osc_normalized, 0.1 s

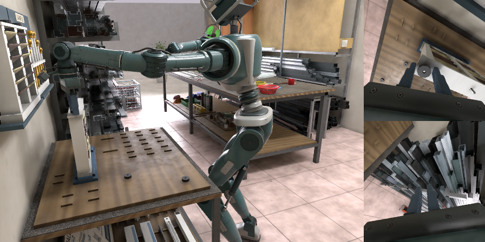R 557 -71 354, 80 17 -57, 56 11 82, 13. L 474 614 296, -1 0 -100, 82 -57 -1, 39. Base. Camera -245 1321 532, 37 -88 -30, -92 -38 -3

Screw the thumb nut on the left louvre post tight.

[0.000, 0.000, 0.000, 0.000, 0.000, 0.000, 0.76, 0.000, 0.000, 0.000, 0.001, -0.001, 0.334, 0.29, 0.000, 0.000, 0.000]
